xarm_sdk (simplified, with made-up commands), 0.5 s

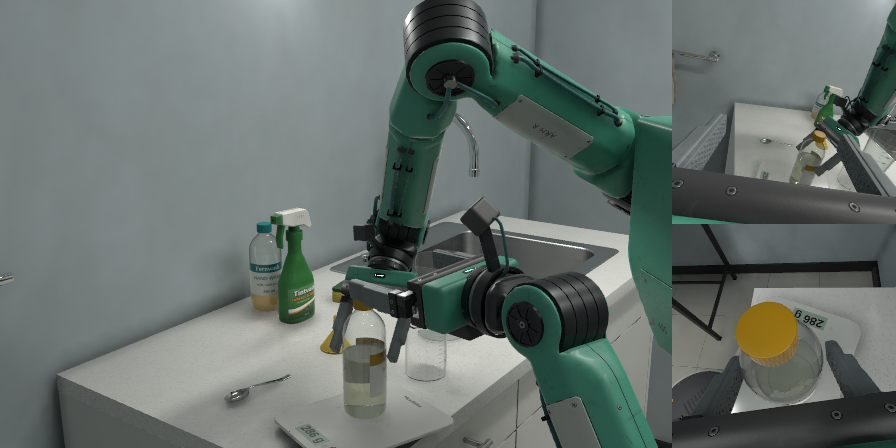R 492 -249 118, 38 60 -70, 85 -53 0, 80. L 486 1 312, 49 -87 -7, -87 -49 8, 110. Camera 652 834 594, -11 -96 -26, -99 12 -2
right.set_servo_cartesian([491.9, -248.9, 118.5, 179.9, -45.4, 57.8])
right.set_gripper_position(616)
left.set_servo_cartesian([485.6, 1.0, 311.6, 132.0, -83.9, -12.5])
left.set_gripper_position(850)

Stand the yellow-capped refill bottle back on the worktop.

right.set_servo_cartesian([492.6, -248.3, 117.3, 179.9, -45.4, 57.8])
right.set_gripper_position(618)
left.set_servo_cartesian([485.9, 0.9, 311.5, 132.3, -84.0, -12.8])
